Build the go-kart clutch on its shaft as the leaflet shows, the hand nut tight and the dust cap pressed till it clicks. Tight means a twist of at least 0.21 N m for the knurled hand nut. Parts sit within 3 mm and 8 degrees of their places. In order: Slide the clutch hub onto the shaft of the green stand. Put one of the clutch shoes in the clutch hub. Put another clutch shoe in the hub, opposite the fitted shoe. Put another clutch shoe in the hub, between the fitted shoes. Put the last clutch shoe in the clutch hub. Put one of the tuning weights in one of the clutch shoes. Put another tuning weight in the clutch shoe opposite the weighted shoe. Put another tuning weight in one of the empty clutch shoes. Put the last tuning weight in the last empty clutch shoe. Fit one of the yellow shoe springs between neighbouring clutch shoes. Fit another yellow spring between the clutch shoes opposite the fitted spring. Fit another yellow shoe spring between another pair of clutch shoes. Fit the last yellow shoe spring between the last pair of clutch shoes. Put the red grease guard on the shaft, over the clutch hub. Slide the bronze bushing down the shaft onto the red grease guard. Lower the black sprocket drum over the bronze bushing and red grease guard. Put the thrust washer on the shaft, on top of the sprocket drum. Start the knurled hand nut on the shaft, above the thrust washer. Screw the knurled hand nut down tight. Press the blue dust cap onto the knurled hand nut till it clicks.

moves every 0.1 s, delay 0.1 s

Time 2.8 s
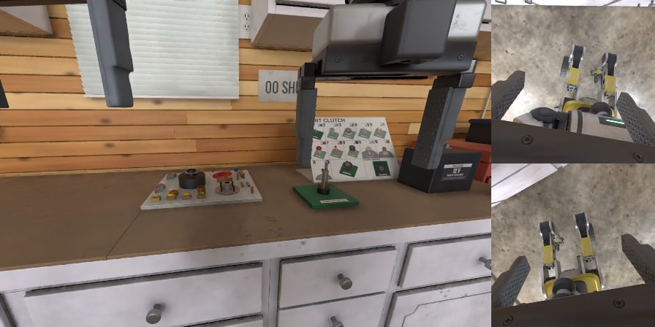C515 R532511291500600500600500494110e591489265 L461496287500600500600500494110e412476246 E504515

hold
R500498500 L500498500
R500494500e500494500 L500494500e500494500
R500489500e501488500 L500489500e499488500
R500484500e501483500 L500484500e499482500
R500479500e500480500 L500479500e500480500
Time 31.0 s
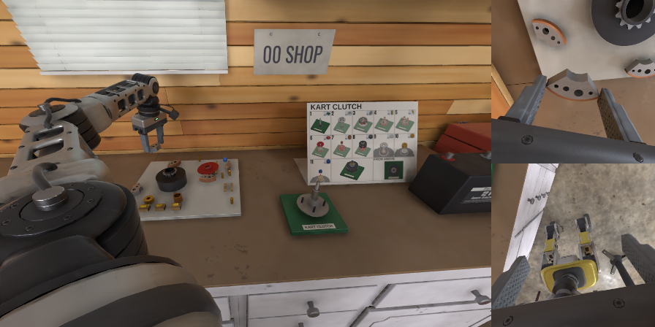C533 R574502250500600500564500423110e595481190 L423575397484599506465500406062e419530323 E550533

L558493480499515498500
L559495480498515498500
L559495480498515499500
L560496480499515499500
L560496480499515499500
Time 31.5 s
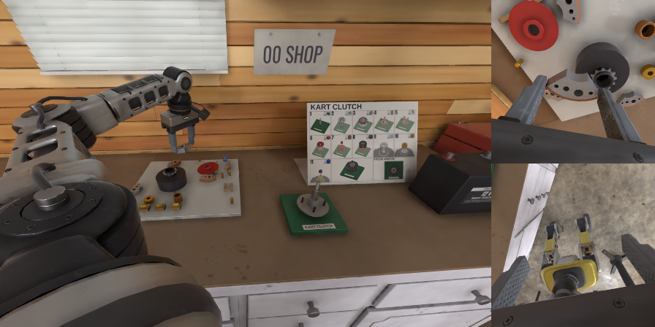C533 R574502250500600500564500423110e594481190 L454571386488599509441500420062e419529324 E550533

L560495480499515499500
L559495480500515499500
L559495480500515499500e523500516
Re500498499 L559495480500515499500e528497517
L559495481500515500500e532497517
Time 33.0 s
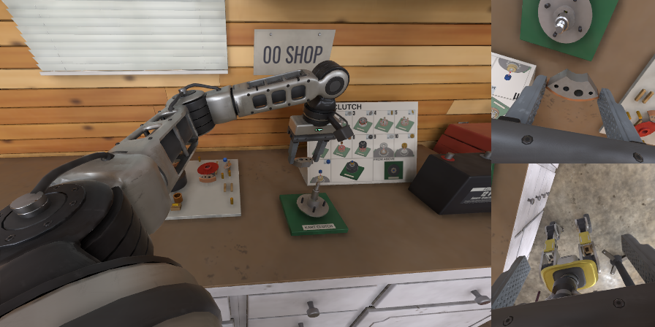C533 R574502250500600500564500423110e594481190 L547567355498598517401500489062e478528342 E550533

L516530495500504500500
L506535498500502499500
L501534499
L499526500e497509500
Re501501501 L500517500e499503500
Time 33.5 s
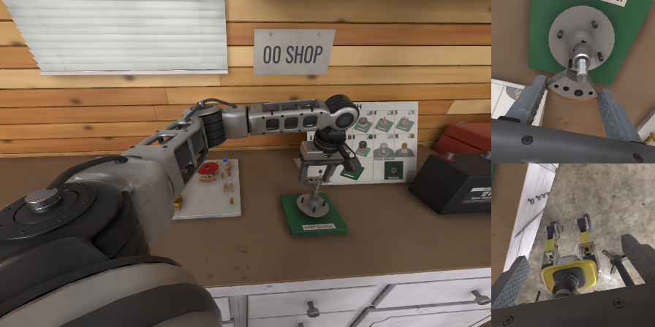C533 R573503250500600500564500423110e595481189 L551584354499598517400500493062e480535341 E550533

L500509500500500500500
hold
hold
hold
L500502500
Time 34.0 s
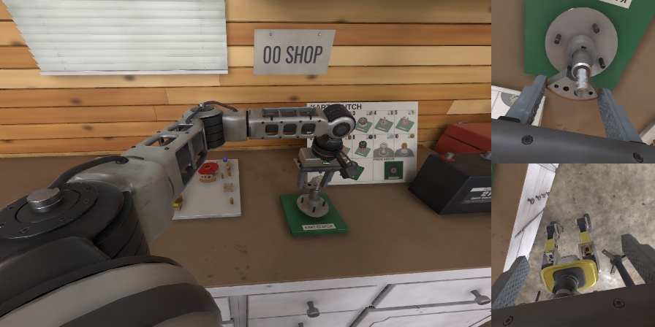C533 R574502250500600500564500423110e595481190 L551586354499598517400500493062e480535342 E550533

L500504500
L500505499
L500505499
L500505499
L500505499
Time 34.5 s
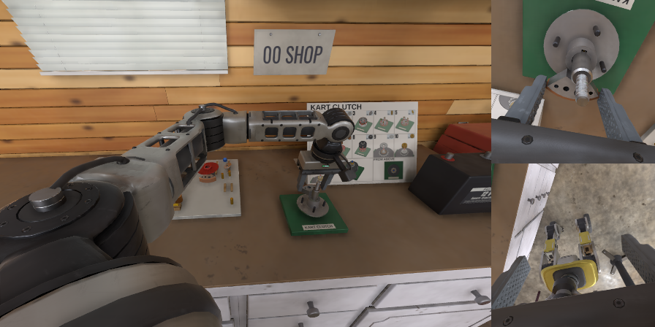C533 R574502250500600500564500423110e595481190 L551589354499598518400500493062e480536341 E550533

L500508499
L500511500
L500511500
L500508500
L500504500
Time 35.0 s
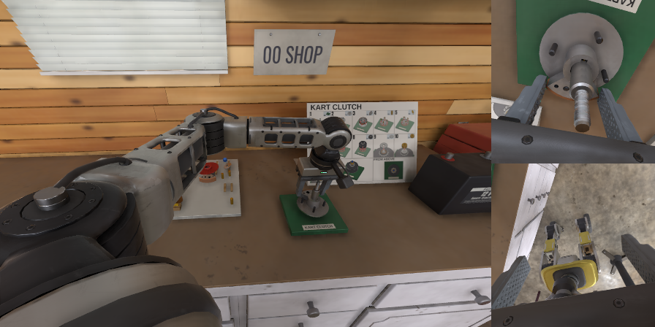C533 R574502250500600500564500423110e595481190 L551594354499598517400500493062e480538341 E550533

hold
hold
L500501500500500500510
L500501500500500500505
hold
hold
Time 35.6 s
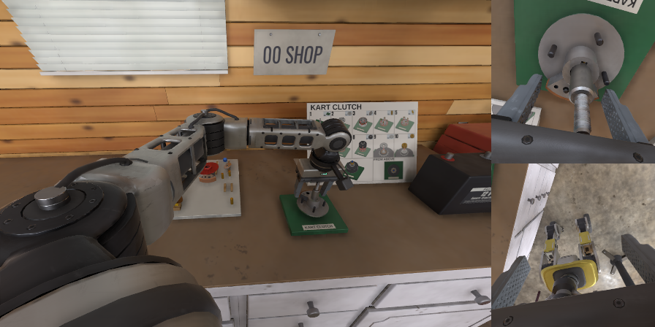C533 R574502250500600500564500423110e595481190 L551594354499598518400500493067e480538341 E550533

L500498500
L500493500
L500485500
L500472500
L499461500
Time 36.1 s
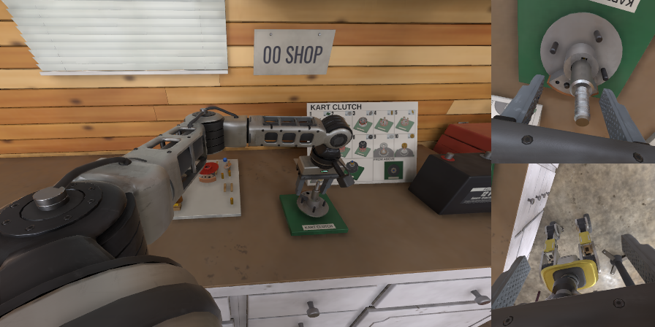C533 R574502250500600500564500423110e595481190 L551589354499598518400500493067e480536341 E550533

L494454502
L485456505499500500508
L468471511498500500500
L453490517497500500500e455495502
L446502519496500500500
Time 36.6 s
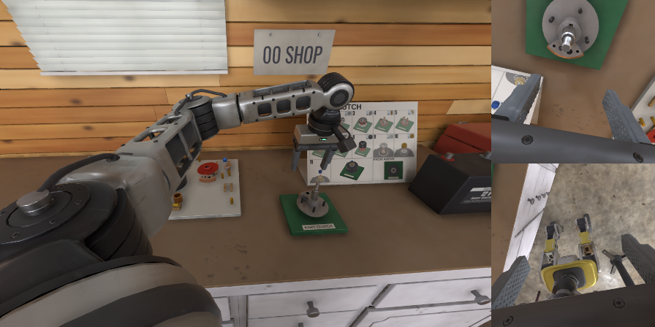C533 R574502250500600500564500423110e595481190 L541570357499599516400500493075e468529343 E550533

L445507519496500500500
L445510519497500500500
L445511519497500500500
L445511519496500500500
L445511519496500500500
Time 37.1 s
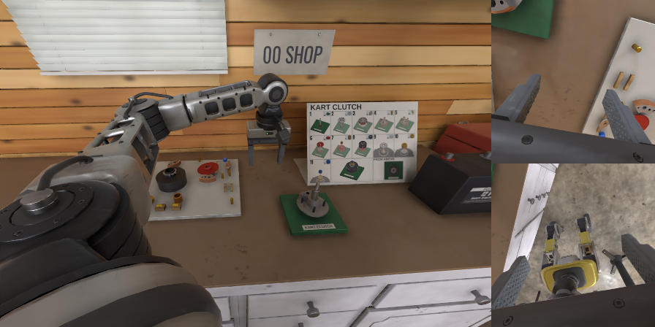C533 R574502250500600500564500423110e595481190 L511574368500600509400501493075e442531338 E550533

L445511519497500500500
L446511518497499500500
L448513517497499500500
L451515517497500501500
L456518516497500501500
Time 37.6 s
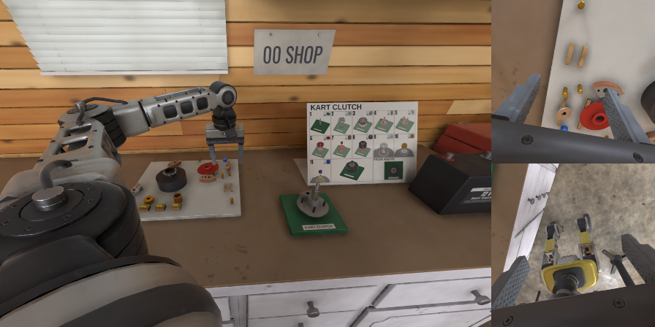C533 R574502250500600500564500423110e595481190 L481581377500600503400501492075e425531329 E550533

L462520513498500500500
L474520508499500500500
L487517504
L496510502
hold
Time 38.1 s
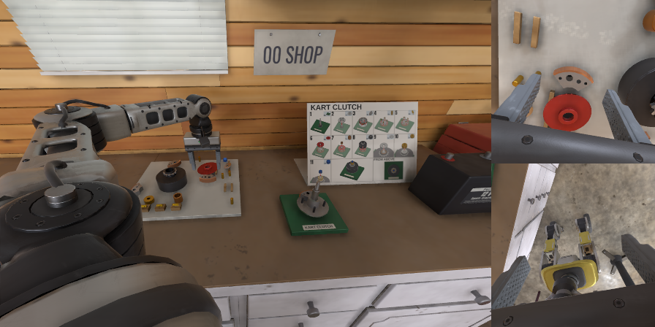C533 R574502250500600500564500423110e595481190 L467591382500600500400500493075e422531326 E550533

hold
hold
L500506500
L500514501
L500519501
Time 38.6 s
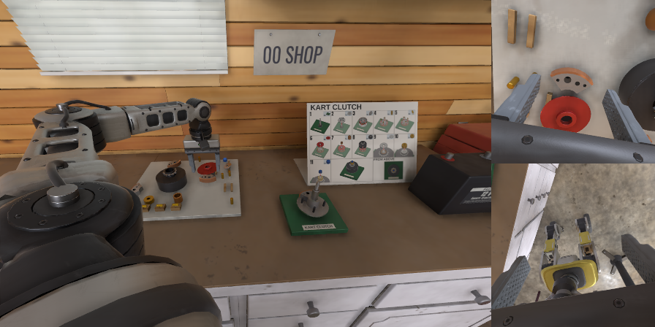C533 R574502250500600500564500423110e595481190 L466594383500600500400500493075e422531326 E550533

L500520500
L500517500
L500513500
L500508500
hold
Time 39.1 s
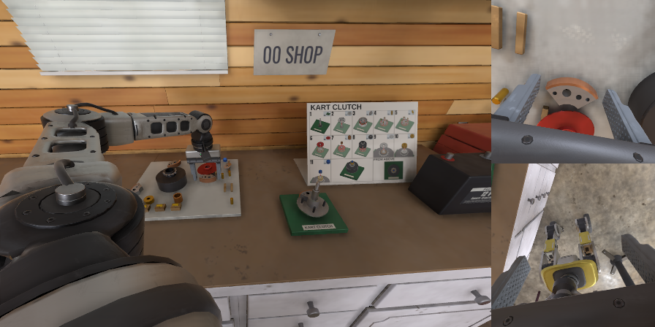C533 R574502250500600500564500423110e595481190 L466602383500600500400500493075e423532327 E550533

hold
L500500500500500500460
L500500500500500500460
L500500500500500500460
L500500500500500500490
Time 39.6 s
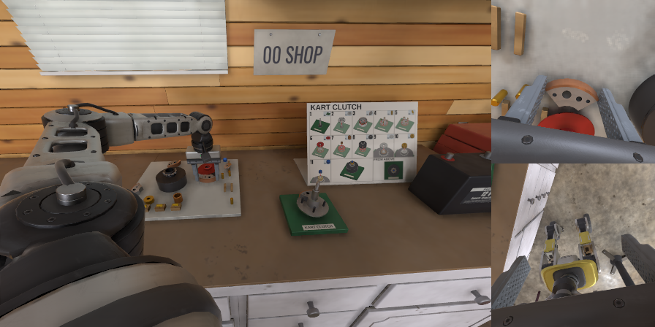C533 R574502250500600500564500423110e595481190 L466602383500600500400500493062e423532327 E550533

L500499500500500500490
L500496500500500500490
L500491500
L500486500
L500483500
L500484500
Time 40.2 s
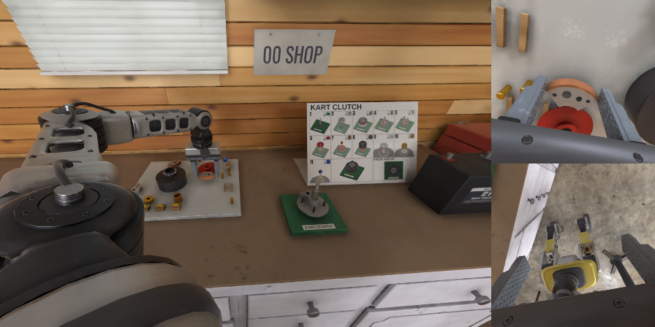C533 R574502250500600500564500423110e595481190 L466597383500600500400500493062e422531327 E550533

L500487500
hold
L500498500
hold
hold
L500492500
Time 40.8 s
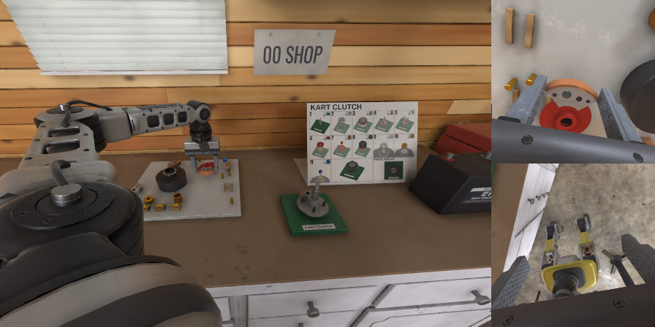C533 R574502250500600500564500423110e595481190 L466593383500600500400500493062e422531326 E550533

L502482499
L507470497
L514462493
L527465485
L539473478
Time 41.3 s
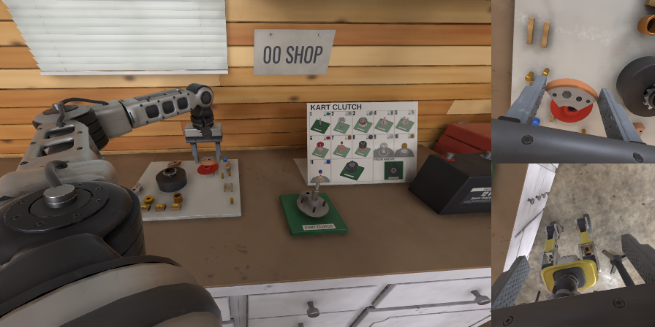C533 R574502250500600500564500423110e595481190 L473578379500600500400500493062e423530327 E550533

L546482475
L549488474
Re500500501 L550491473e524498514
L550492473
L550492473
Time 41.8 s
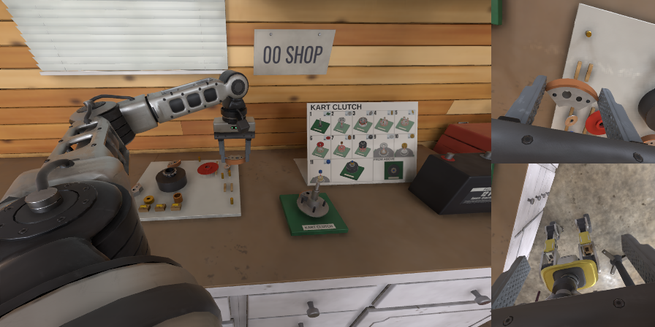C533 R574502250500600500564500423110e595481190 L499571365500600500400500493062e435530335 E550533

L549493472
L549493472
L550492473
L549493473e544496509
L548494474e544495506
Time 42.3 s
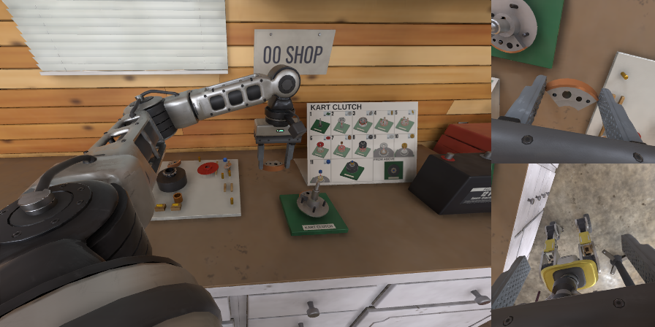C533 R573503250500600500564500424110e595481190 L527567350499600500400499493062e457530342 E550533

L546496475e544496503
L544499476e543496500
L541504478
L535510481
L522521487
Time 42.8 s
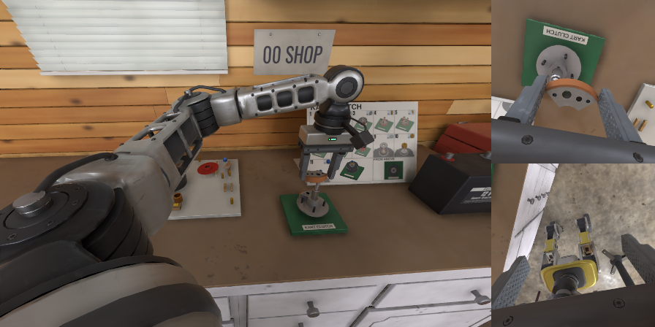C533 R574502250500600500564500423110e595481190 L550568337499600500400499493062e480529342 E550533

L510530494
L502533499
L500531500
L500524500500501500500
L500516500
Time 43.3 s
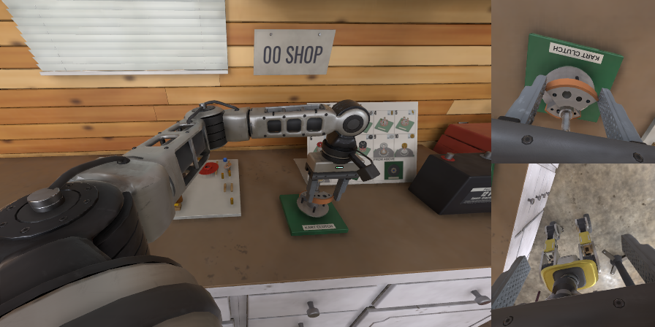C533 R574502250500600500564500423110e595481190 L552584336500600500400500493062e481536341 E550533

L500508500
hold
hold
L499502500
L499504501
L499505501
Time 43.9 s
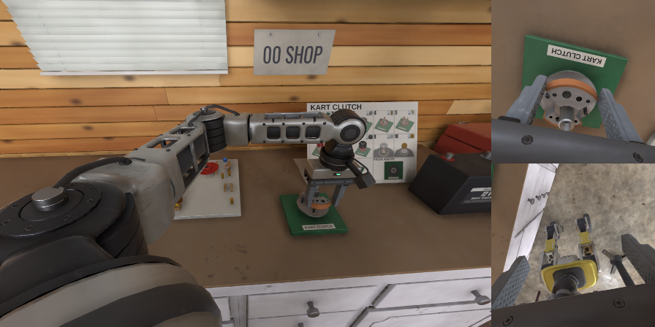C533 R574502250500600500564500423110e595481190 L552587336500600500400500493062e481537341 E550533

L500504501
L500504501
L500505500
L500508500
L500511500e499501500
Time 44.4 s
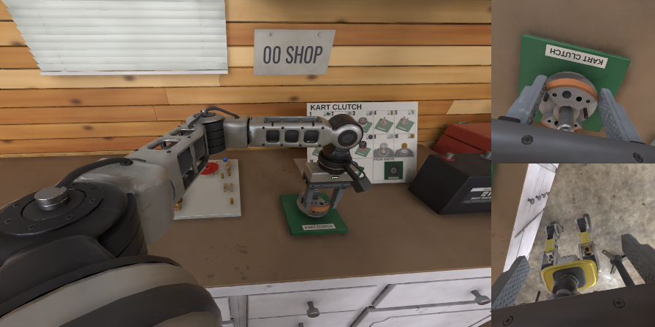C533 R574502250500600500564500423110e595481190 L552590336500600500400500493062e481538341 E550533

L500511500
L500508500
hold
L500501500
hold
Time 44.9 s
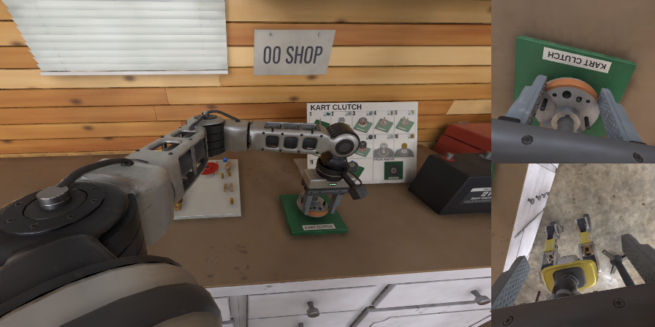C533 R574502250500600500564500423110e595481190 L552594336500600500400500493062e481539341 E550533

hold
L500501500500500500510
L500501500500500500505
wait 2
L500496500
L500490500
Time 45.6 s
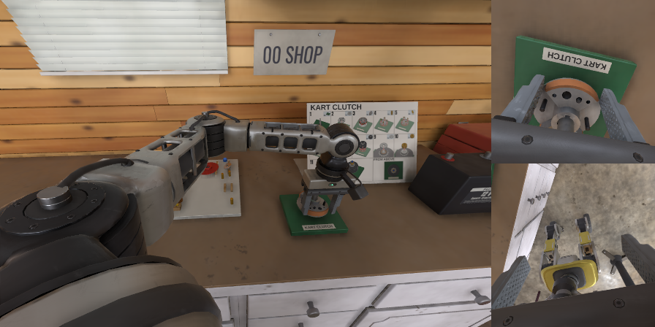C533 R574502250500600500564500423110e595481190 L552594336500600500400500493067e480539341 E550533

L500479500
L500466500
L497456502500499500500
L492453505500498500500
L479462512501496501508
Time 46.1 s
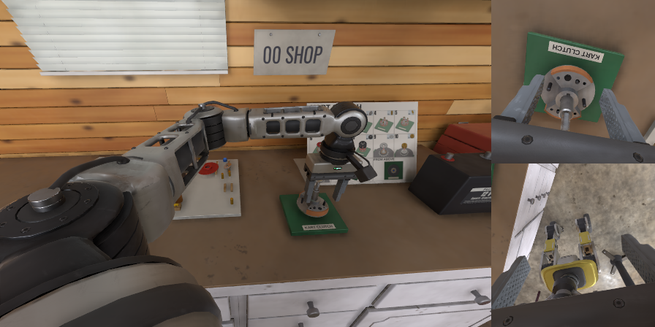C533 R574502250500600500564500423110e595481190 L551578337500600500400500492067e479532342 E550533

L463478521501493501500e468489503
L453492528501491501500e456495502
L449500530501491502500e453499499
L449504530501491502500
L449506530502490502500
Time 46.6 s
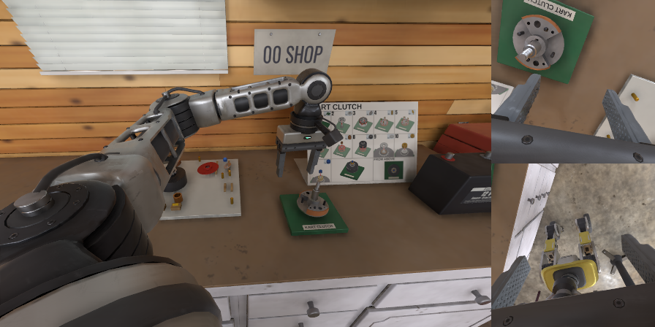C533 R574502250500600500564500423110e595481190 L529569350498600502402498478075e457529342 E550533

L448507530502490502500
L448507530502491502500
L449507530502491501500
L449507530502490501500
L448506529502490502500
